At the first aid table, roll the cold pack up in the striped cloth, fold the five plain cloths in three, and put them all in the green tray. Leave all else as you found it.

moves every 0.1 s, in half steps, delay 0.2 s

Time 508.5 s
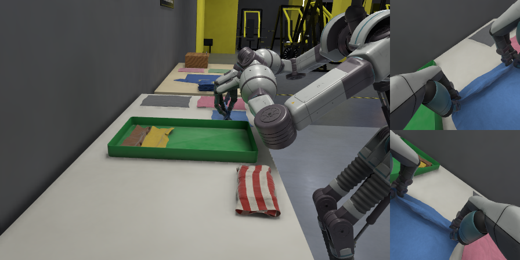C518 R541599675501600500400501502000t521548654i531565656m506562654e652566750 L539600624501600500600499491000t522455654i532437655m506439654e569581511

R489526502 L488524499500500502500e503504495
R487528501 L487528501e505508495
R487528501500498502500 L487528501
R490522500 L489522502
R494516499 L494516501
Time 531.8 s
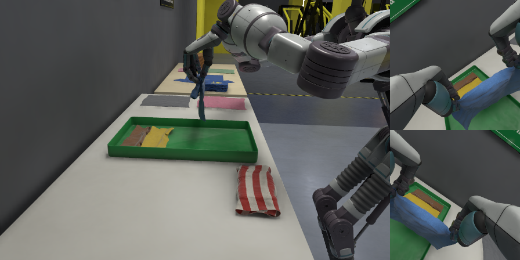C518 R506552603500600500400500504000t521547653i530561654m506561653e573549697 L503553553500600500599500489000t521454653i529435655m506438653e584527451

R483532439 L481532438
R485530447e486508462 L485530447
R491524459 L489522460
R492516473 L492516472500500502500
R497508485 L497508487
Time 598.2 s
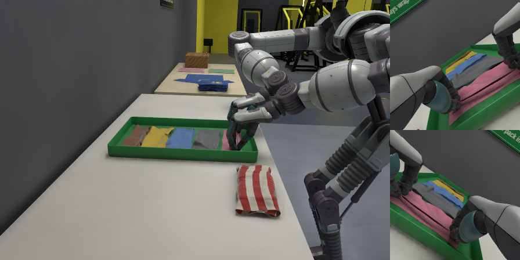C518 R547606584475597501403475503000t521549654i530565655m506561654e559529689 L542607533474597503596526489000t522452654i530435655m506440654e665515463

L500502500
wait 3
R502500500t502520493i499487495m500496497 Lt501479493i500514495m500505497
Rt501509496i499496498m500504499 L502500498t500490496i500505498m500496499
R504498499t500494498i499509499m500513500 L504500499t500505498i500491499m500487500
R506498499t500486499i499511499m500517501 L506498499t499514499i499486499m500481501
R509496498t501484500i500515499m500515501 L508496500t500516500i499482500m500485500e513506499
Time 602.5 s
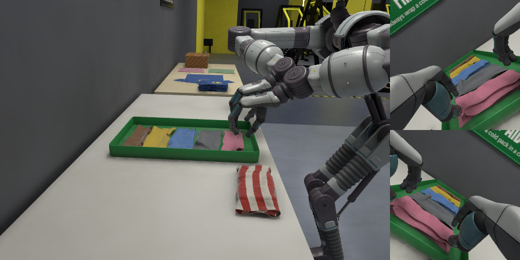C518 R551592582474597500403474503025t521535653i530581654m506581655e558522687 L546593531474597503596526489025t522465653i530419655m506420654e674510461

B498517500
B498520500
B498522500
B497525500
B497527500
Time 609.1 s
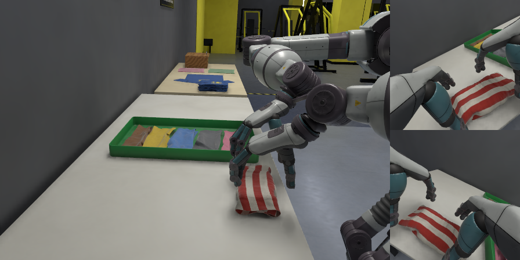C518 R549593477500598481400500500108t521494653i530622654m506622655e566529602 L546594442503598519598500481108t521507654i530378655m506378654e654518350

R496512509 L499510524
R496508507 L500508518
R499506504 L499506514
Re500496500
L500502502
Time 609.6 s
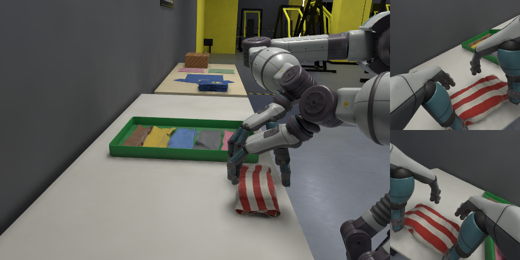C518 R548595479500598481400500500108t521494653i530622654m506622655e566530604 L546596448504598519598500481108t521507654i530378655m506378654e649521350

hold
hold
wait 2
L500498500
hold
hold
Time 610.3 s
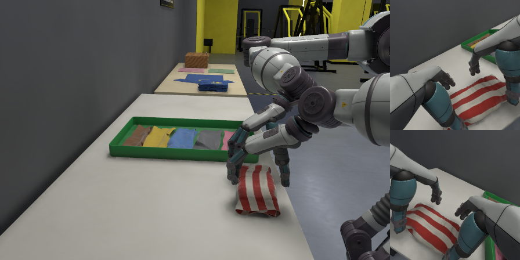C518 R548595479500598481400500500108t521494653i530622654m506622655e566529604 L546597448503598519598500481108t521507654i530378655m506378654e649521351

hold
R498504500 L500504500
R498508498 L498508498
R499514496 L499514494
R499518494 L498518491
R499524494498502500500 L499524494
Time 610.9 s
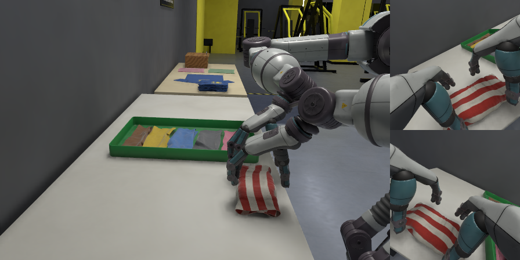C518 R548597478500598481400500500108t521494653i530622654m506622655e566530603 L546598448503598519598500481108t521507654i530378655m506378654e649521351

R499526496e501514494 L499528496498500498500
R498528498e501512496 L501530496
R500528498e501512496 L498528498
R502528498 L500526498
R500522498 L500522500
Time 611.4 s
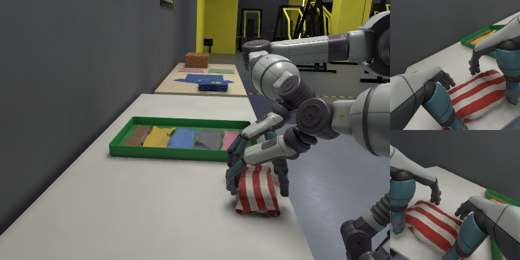C518 R548604477500598481400500500108t521494653i530622654m506622655e566534602 L546605446505598518598499481108t521507654i530378655m506378654e648523351

R500516500 L500518500
R500512500 L500512500
L500506500
L500502500
R500500500
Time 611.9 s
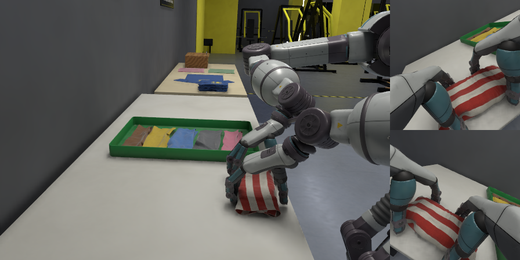C518 R548608477500598480400500500108t521494653i530622654m506622655e567537601 L546609446504598518598499481108t521507654i530378655m506378654e647524351

hold
Rt500501500i500497500m500499500 Li500501500m500502500
Rt500505500i500494500m500495500 Lt500496500i500504500m500505500
Rt500508500i500491500m500492500 Lt500493500i500508500m500508500
Rt500510500i500490500m500490500 Lt500490500i500510500m500510500
Rt500510500i500490500m500489500 Lt500490500i500510500m500511500
Rt500510500i500489500m500489500 Lt500491500i500510500m500511500
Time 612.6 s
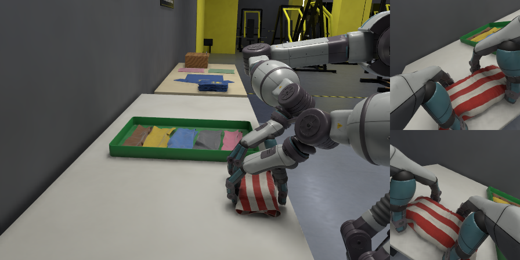C518 R548608477500598480400500500092t521502654i530613654m506614655e567537601 L546609446504598518598499481093t521499654i530386655m506386654e647524351

Rt500510500i500488500m500489500 Lt500491500i500510500m500511500
Rt500505500i500499500m500495500 Lt500491500i500511500m500505500
Rt500499500m500499500 Lt500502500i500499500m500501500
R500500500t500507500i500495500m500498499 Lt500494500i500503500m500502499
Rt500515500i500489500m500495499 Lt500486500i500508500m500505499
Rt501521500i500485500m500493499 Lt500479500i500513500m500507499
Rt501521500m500492499 Li500513499
Lm500508499
hold
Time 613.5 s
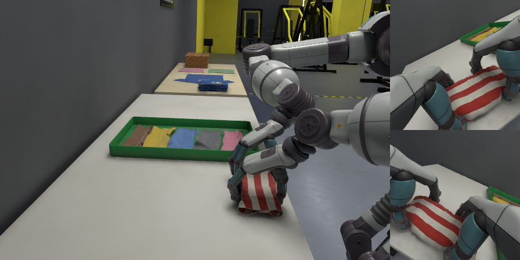C518 R548608477500598480400500501081t522505653i530607655m506605655e567537601 L546609446504598518598499481080t522495654i530394655m506395654e647524351

hold
Lt500479499
hold
hold
hold
Lm500508499
Li499513499
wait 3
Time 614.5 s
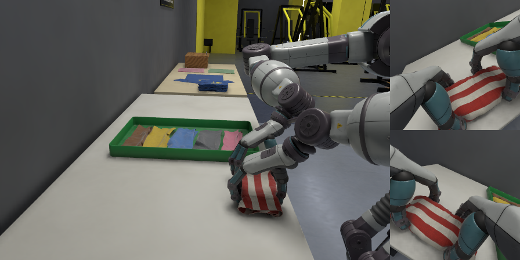C518 R548608477500598480400500501081t522505653i530607655m506605655e567537601 L546609446504598518598499481080t522495653i530394654m505395654e647524351

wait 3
R500496500 L500494500
R500490500 L500488500
R500482500 L500482500
R500474500 L500476500t501478500i500513500
R500468500e496476501 L500470500
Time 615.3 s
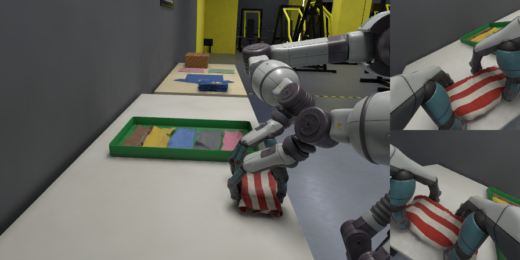C518 R548606477500598480400500501081t522505653i530607655m506604655e567537601 L546607446504598518598499481080t522495653i529394654m505395654e648523351

R500464500e496472501 L500464500m501508499
R500462502e497474503 L500464502
R497462503e499478504 L498464502
R495464505e499478506 L495464503
R493466505e499478506 L495464505
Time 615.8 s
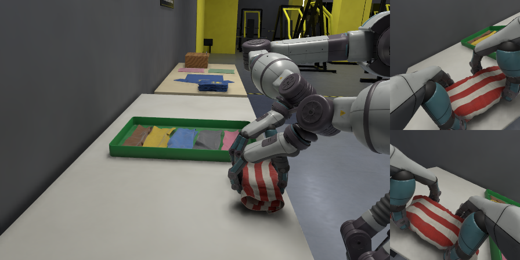C518 R548598477500598480400500501081t522505653i530607655m506604655e566531602 L545599446504598518598499481080t522495653i530394655m506395654e649521351

R493466505 L495468505
R492464506 L493466505
R492466506 L492466506
R492468508 L492468508
R490468510 L491468510
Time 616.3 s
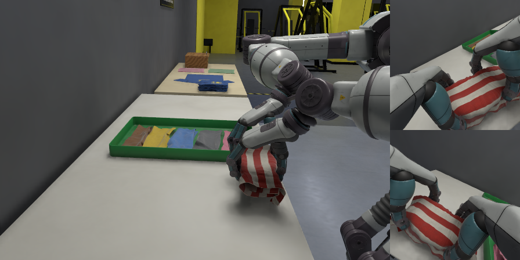C518 R546590478500598480400500501081t522505653i530607655m506604655e566526604 L544591447504598518598499481080t522495653i530394655m506395654e648521351

R489468512e502472511 L489470512
R489468514 L489470514
R489470514 L489470514
R489474514 L491472514
R489476514 L491476514
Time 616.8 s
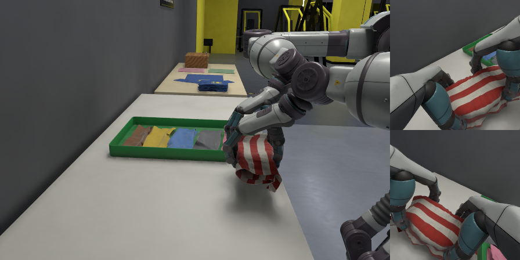C518 R543582481500598480400500501081t522505653i530607655m506604655e567521608 L541583450504598518598499481080t522495653i530394655m506395654e644521352

R491482510 L493484511
R494486507 L494488507
R497492503
L500496502
hold
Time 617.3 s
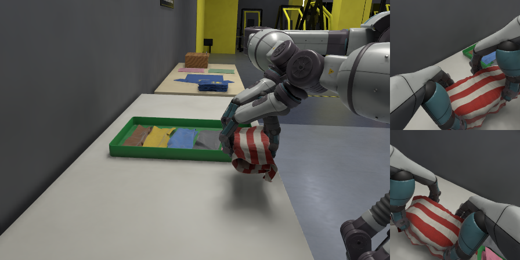C518 R541577484500598480400500501081t522504653i530606655m506604655e567519610 L539578453504598518598499481080t522495653i530394655m506395654e641522352

hold
hold
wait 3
R494494507 L496496507e489494504
R488490516 L491492514
R482486527 L482484527
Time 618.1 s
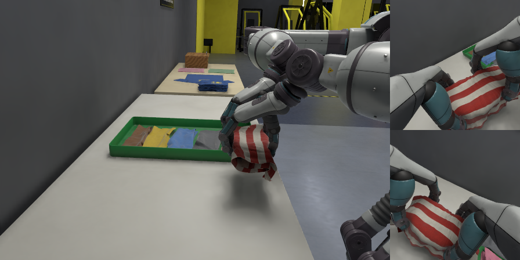C518 R540577485500598480400500501081t522504653i530606655m506604655e567519610 L538578454504598518598499481080t522495653i530394655m506395654e641522353

R477484536 L477484536
R470480542e514484538 L470480542
R467480548e517482543 L467480548
R464482549e518486545 L466482550
R464484551e520492546 L466486552
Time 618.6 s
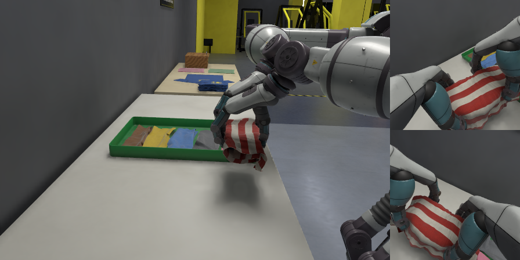C518 R534573493500598480400500501081t522504653i530606655m506604655e571516619 L532574463504598518598499481080t522495654i530394655m506395654e628524357

R466492552e521496544 L466492552
R465492554e523496544 L465492554
R465494554e522498540 L465494554
R465496554e523500542 L467496554
R465496554e522500538 L467498554
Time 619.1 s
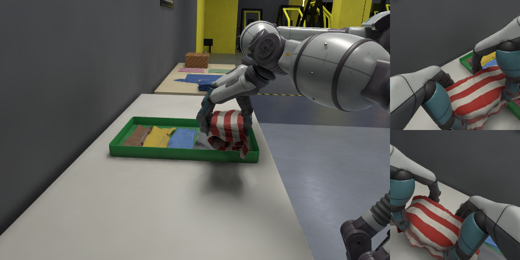C518 R524571508500598480400501500081t521504653i530606655m506604655e576514631 L522572477505598518598499481080t522495654i530394655m506395654e612527365

R465494554e523498536 L465494554
R465496554e523500536 L467498554
R465496554e524500538 L465496554
R465498554e521500532 L465498554
R465498554e523500534 L465498554
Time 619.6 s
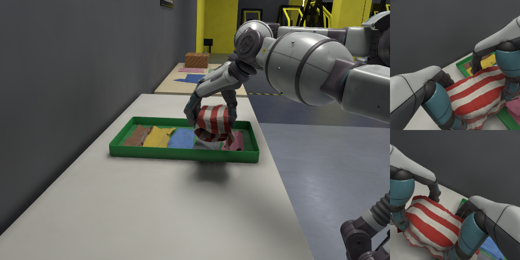C518 R516570521500598480400501500081t521504653i530606655m506604655e582515641 L514571490505598518598499481080t523495654i530394655m506395654e597530376

R465498554e522500530 L467498554e453502543
R465498554 L467498554e455502543
R465496554 L465498554e457504544
R463500553 L465500554e456504547
R464500551502500502500 L463500553e458502548
